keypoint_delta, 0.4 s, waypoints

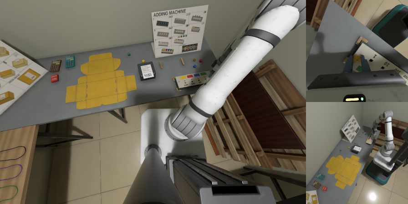R 442 644 470, -1 100 0, -63 0 -78, 23. Base. Camera 696, 0 93 36, 100 0 0

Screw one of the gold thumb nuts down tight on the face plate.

R500499500493501467507501532 B500500500
